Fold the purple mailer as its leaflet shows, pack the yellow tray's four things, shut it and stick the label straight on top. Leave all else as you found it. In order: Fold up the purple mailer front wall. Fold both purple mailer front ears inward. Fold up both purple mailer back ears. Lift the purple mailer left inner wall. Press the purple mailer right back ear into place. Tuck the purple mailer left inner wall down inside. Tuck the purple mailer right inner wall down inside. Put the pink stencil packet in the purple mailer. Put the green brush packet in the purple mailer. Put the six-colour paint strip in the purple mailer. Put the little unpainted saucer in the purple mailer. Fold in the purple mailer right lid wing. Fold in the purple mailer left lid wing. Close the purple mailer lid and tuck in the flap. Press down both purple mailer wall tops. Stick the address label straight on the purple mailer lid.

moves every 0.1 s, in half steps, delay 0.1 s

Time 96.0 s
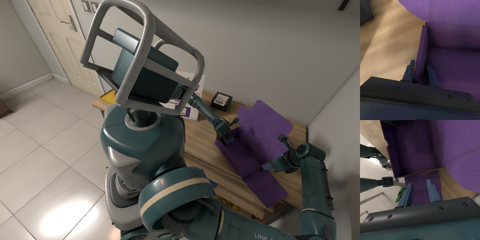C545 R601664340486594531590500544034e575615257 L575689405540581542542525413026e506633439

hold
R504506503
R505508505
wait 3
L494546511507498495495
L496540510
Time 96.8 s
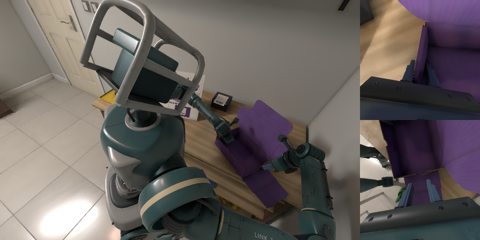C545 R601665341486594530590500544034e575615258 L575689405540581542542525413026e506633439

L497532508505500497495
L499524506504500499504
L499518504
L502512502506502499500
L502510502
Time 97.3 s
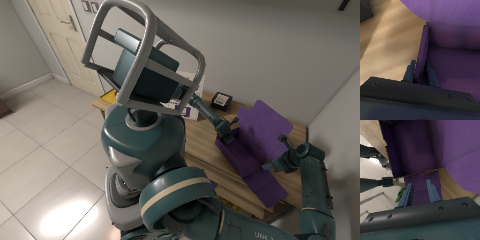C545 R601665341485594530590500544034e575615258 L575689405539582541543523413024e505633439

L502510502504504499504
hold
R500502500
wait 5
L499516504
L499522506507500497500
L499528506
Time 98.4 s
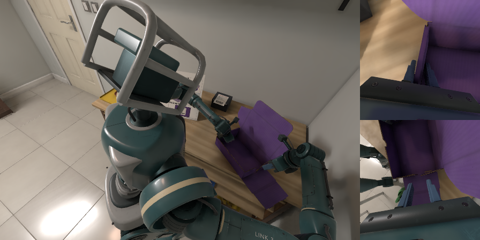C545 R601665341485594530590500544034e575615258 L575689405539583540542522412023e505633439

L499532508
L497538508
L496544510509500495500
L496550510
L496554510
L496556510
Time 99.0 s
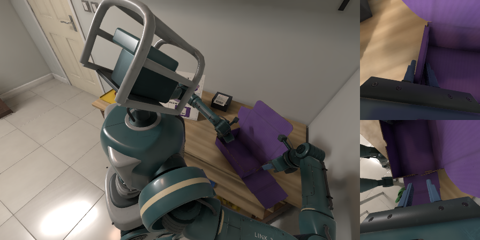C545 R601665341486594530590500544034e575615258 L575689405540583540543522412023e505634439

hold
hold
hold
hold
hold
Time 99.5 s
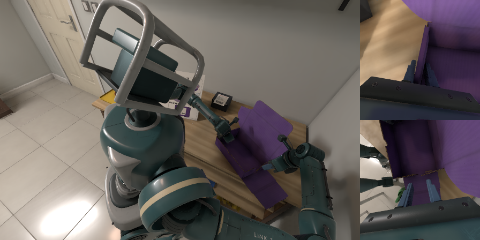C545 R601665341486594530590500544034e575615258 L575689405540582540543522412023e505634439

hold
L494548511511498498506e501512492
L496540512514498500510
L496532512516500503500
L498522510514500500500
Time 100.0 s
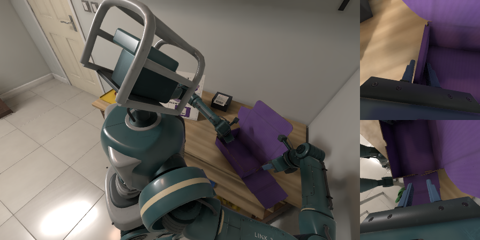C545 R601665341486594530590500544034e575615258 L574689405538582542542525413032e506633438

hold
L501522508
hold
hold
L499524506505498497497
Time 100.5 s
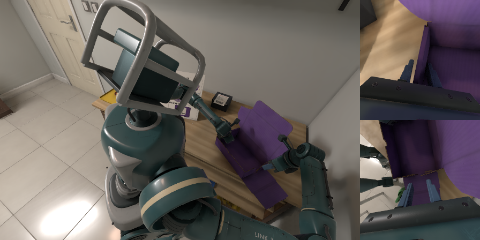C545 R601665341485594530590500544034e575615258 L574689406537581545541529414033e507633437

hold
L499524506504498499497
hold
hold
L499524508505498497505
hold
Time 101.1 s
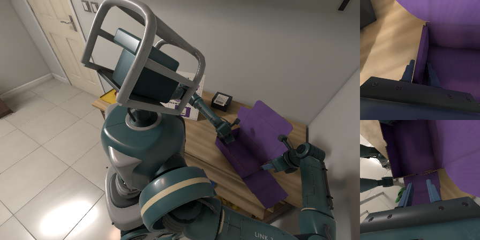C545 R601665341485594530590500544034e575615258 L575689405537581545541529414028e507633437

hold
hold
L497522506504498499497
hold
L499522506502500498497
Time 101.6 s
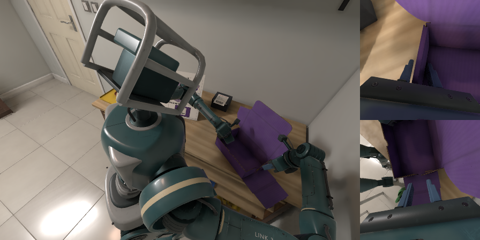C545 R601665341485594530590500544034e575615258 L574689406537580546542530414031e508633437

hold
L497522508503500496497
hold
L497524508504500499497
L497528508504500499497
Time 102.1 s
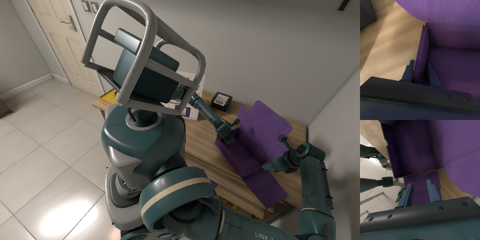C545 R601665341485594530590500544034e575615258 L575689405537580546542530414028e507633437

L496532510505500497497
L496536510507500497497
L494542511507500497497
L494546511
L494550513507498497500
hold
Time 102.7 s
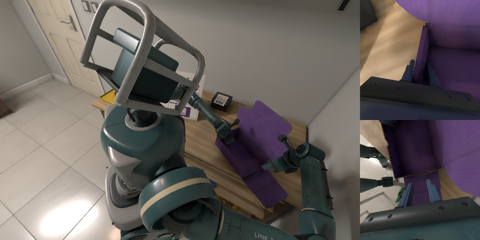C545 R601665341486594530590500544034e575615258 L575689406538580546542530414028e507633437

hold
hold
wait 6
R512506488490524500497 L494546511
R521508471478548500500 L494544509
R526510462474558500497 L497542508
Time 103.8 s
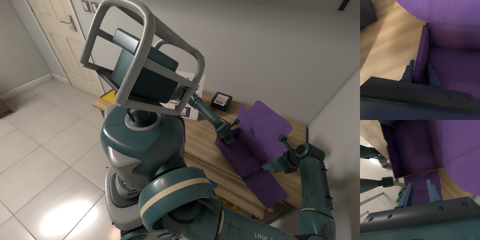C545 R602665340487595529592501538032e575615257 L575689406538580546543529414028e507633437

R524510461474558500500 L497540508
R524512461473560502497 L497540508505498497500
R525514459475560502500
R525520459478562500497
R525526457482562501500e500494498 L497538508507500497497
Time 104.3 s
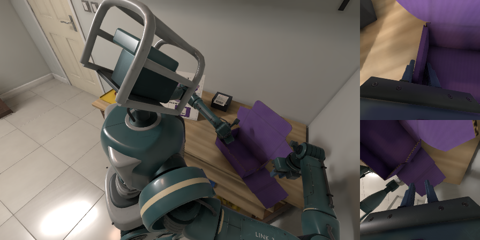C545 R607667330498599512599504490026e575612257 L575689406538580546543529414028e507633437

R525532457488564502497
R527538456493564503500
R527546456496564501497
R527550456498564502500
R525556457500562502497
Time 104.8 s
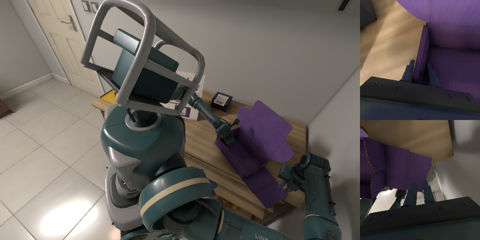C545 R613675317500600500574500433017e574614254 L575689406538580546543529414028e507634437

R524560463500554500500
R516562478500534500497
R508556491500516500500
R504536501500504500497
hold
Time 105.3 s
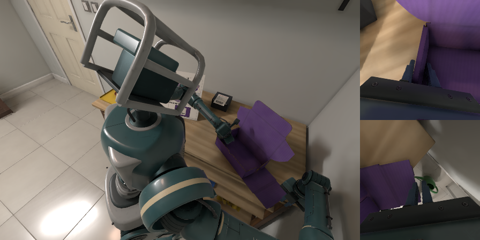C545 R618690309499600500543501410011e572620252 L575689406538580546543529414028e507634437

R502502502500500500497
hold
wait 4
R502502500
hold
hold
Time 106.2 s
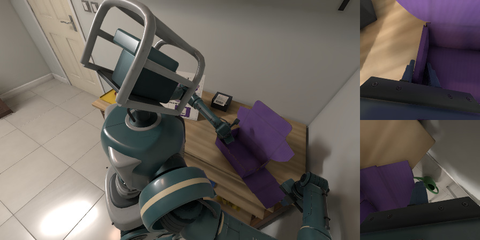C545 R618691309500600501543501410000e572621252 L575689406538580546543529414028e507634437

hold
R489512494e499492492
R480522487498500500500e493500483
R484528489e492504485
R494530497e496510497
R502520502
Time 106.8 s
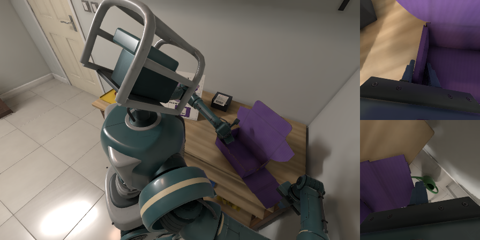C545 R614694307500600500543500410000e571620250 L575689406538580546543529414028e507633437

hold
R502504500
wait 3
R501504508
R495504519
R492504525
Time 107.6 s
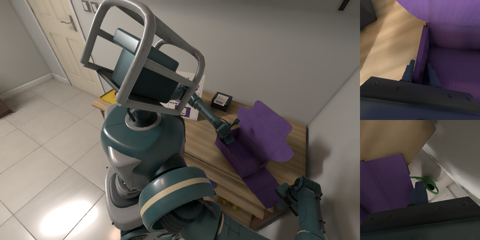C545 R614696307500600500543500410000e571621250 L575689406538580546543529414028e507633437

R493502519
R493502519
R495502517
R495502515
R496502513
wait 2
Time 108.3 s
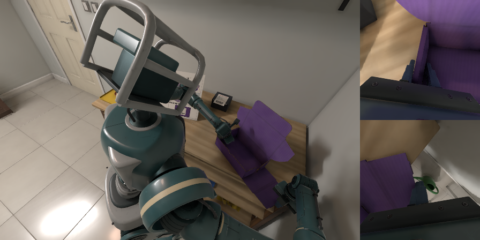C545 R613696309501600498542498409000e571622251 L575689406538580546543529414028e507633437

R496496513
R496488513
R495480515
R495478517
R493474521
R492468523
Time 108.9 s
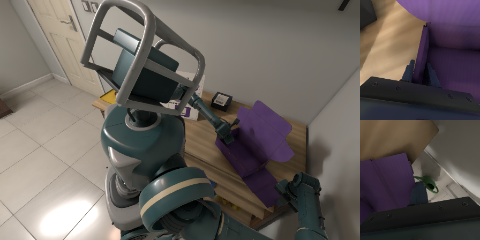C545 R613693309501600499543498410000e571620251 L575689406538580546543529414028e507633437

R489462531
R483460540
R480464547
R480470549
R494476525
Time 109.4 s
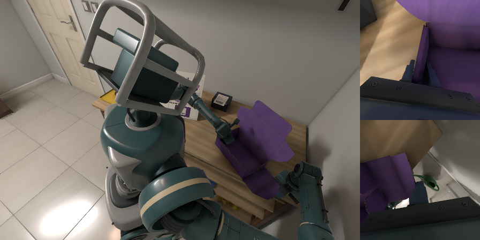C545 R611682315501600499543499410000e573617252 L575689406538580546543529414028e507633437

R512474500502500502500
R524460492
R521450505502500502540
R509458518511500506540e505480505
R498478522519500509540
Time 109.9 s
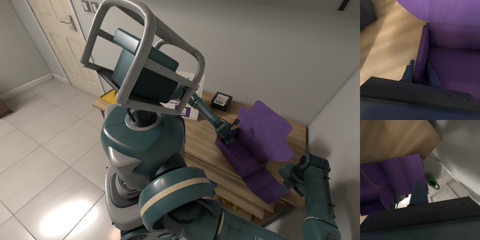C545 R612672318500600500543500410000e574614254 L575689406538580546543529414028e507633437

R498492514515500507540
R501500508506500503540
R502504502500500502540 L497538508507500497497
R502504502500500502540
R504504501500500500535
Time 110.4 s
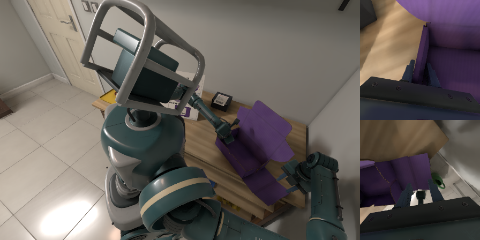C545 R612668320495599509543510410046e573613253 L575689406538580546543529414028e507633437

hold
hold
R502504502
hold
hold
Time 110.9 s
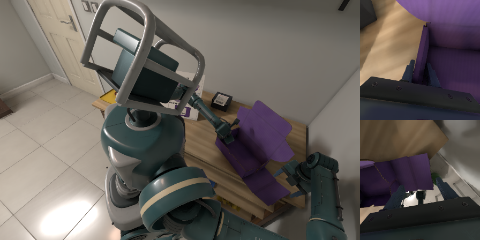C545 R612669320496599510543511410081e573613253 L575689406538580546543529414028e507633437

R502542500
R502580500
R500598500500500502500
R502588502
R496558513
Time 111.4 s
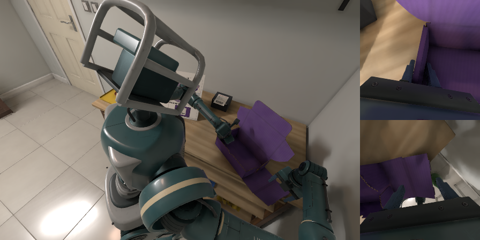C545 R611683320495599509543511410081e573618253 L575689406538580546543529414028e507633437

R490520527498500500483
R489486531
R487472530498500500461
R480480545496498499500e512486528
R478500549490498496469
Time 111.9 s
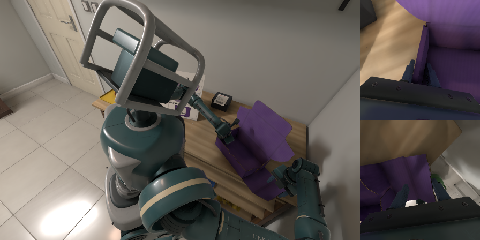C545 R609683324497600506542507410054e573620256 L575689406538580546543529414028e507633437

R489508529490500496500
R496508510494500499478
R504504499496500499500
R504504499
hold
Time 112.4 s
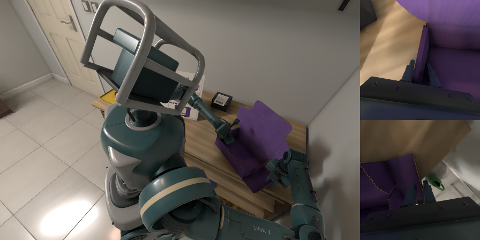C545 R607684329499600500543500410019e575618262 L575689406538580546543529414028e507633437

R504504501500500500481
hold
hold
hold
R502502502
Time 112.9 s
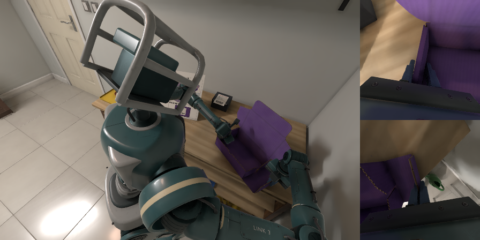C545 R607684329499600500543500410002e575618262 L575689406538580546543529414028e507633437

R501486504
R499468508
R498458512
R495460515
R495462519
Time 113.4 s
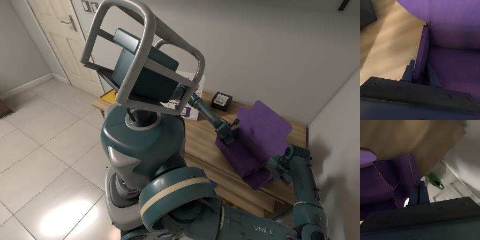C545 R607677330499600500543500410002e576616262 L575689406538580546543529414028e507633437

R492464523
R492466527
R489470531
R488474535
R486478536
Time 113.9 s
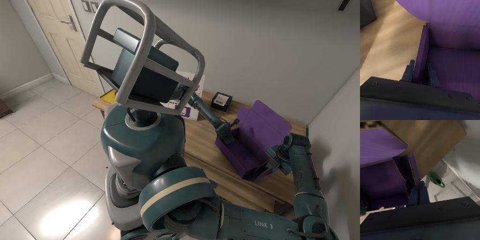C545 R603668337500600500543500410002e577613266 L575689406538580545543528414028e507633437

R485482540e505486529
R486488536500502502510
R501502504500502502509
R520518467500500500523
R529528448
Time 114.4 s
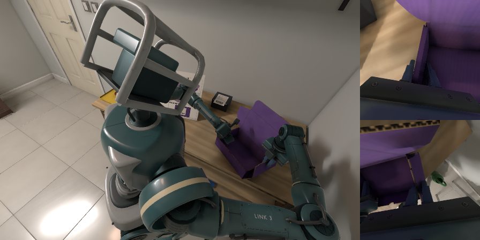C545 R601665342500600500542500409011e578611272 L575689406538580546543529414028e507633437

R526522452
R517492468 L497538506507500497497
R511458484
R507438493
R507440495
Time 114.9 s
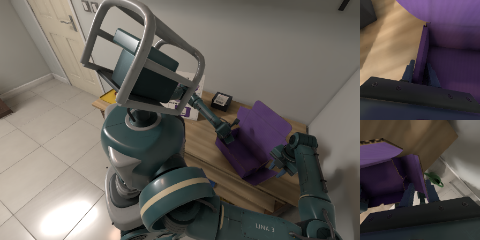C545 R605662332500600500543500410030e577611264 L575689406538580546543529414028e507634437

R507464497
R504488499
hold
hold
R516510474504500501492e493498470
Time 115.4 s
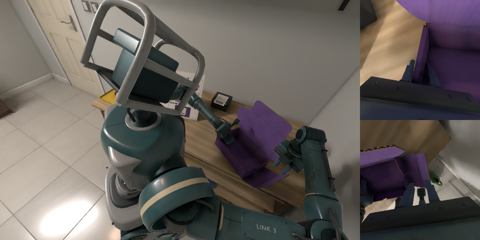C545 R606655332500600500543500409030e577607263 L575689406538580546543529414028e507634437

R529516448510500502485e486502447
R535524435512502502500
R532534442512502504500
R523546461
R513560480504500501500
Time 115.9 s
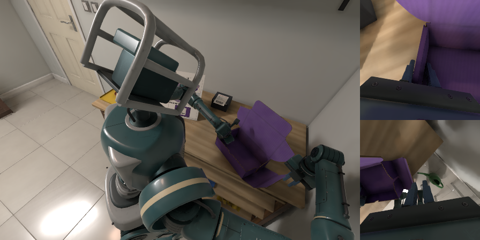C545 R612660319498600508542508409015e573609252 L575689406538580546543529414028e507634437

R507566493
R504564499500500500497
R502540502498500500497
R502516502
R504504503500500500500
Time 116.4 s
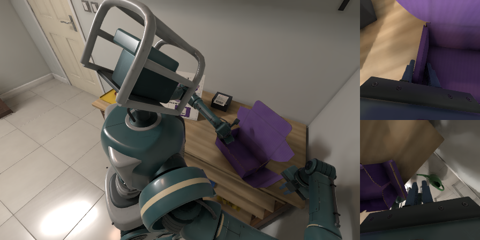C545 R613673317499600509542509410012e572615250 L575689405538580546543529414028e507634437

hold
hold
hold
R502502500 L502504500500500500500
hold
L504502503
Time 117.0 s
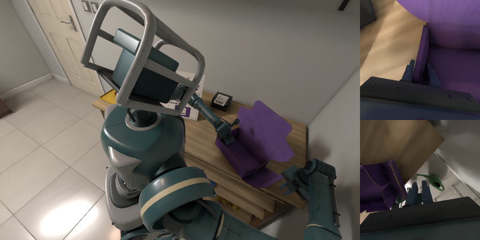C545 R613674317499600509542509410012e572615250 L575689405538580546543529414028e507634437

L499504504504500501497
L500504502504500501497
L500500500500500500497
L500500500500500500497
L500502502502500500497
